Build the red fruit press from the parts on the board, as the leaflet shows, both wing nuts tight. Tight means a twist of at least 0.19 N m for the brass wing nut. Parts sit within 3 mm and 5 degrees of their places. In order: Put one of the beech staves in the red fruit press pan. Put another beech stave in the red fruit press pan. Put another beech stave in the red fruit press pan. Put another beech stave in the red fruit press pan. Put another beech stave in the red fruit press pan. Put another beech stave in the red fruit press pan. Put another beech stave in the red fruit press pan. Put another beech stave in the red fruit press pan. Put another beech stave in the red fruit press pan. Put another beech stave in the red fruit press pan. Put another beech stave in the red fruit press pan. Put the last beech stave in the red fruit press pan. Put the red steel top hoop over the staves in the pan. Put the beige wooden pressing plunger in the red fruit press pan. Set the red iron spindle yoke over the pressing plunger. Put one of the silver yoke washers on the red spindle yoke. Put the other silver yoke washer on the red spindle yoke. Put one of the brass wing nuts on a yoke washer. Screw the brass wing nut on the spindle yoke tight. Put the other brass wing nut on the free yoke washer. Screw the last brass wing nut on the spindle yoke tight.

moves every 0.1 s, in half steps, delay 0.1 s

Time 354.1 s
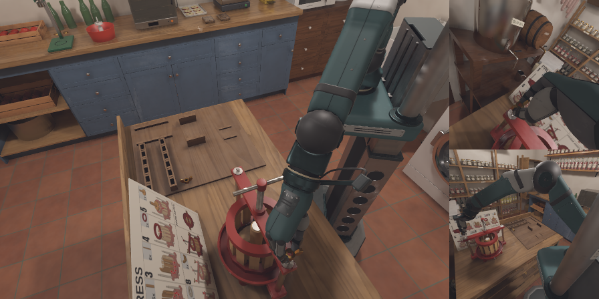C545 R525621300515597482424499435006t516532625i516561626m507545563e580536400

R500520500t501516494
R499516502
R499512502
hold
hold
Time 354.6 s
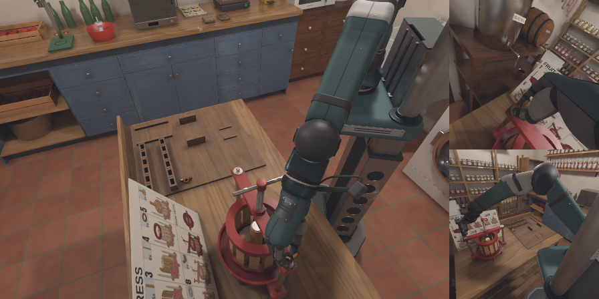C545 R525626300515597482424499435006t516532624i516561626m507545563e579538399

hold
R500502500
R500504500
R500504500
R502504501
R502504501
